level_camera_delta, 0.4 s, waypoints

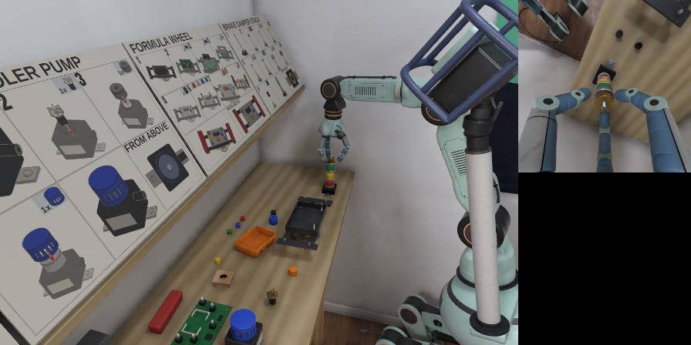R 238 552 1254, -1 100 -1, -92 -1 38, 39, tips 0 -31 146, 22 13 146, -22 13 147. Base. Camera 691, -2 43 90, 100 4 0

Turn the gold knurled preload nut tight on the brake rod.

R500500499501399500495t500503500i500500501m501499500 B500500500
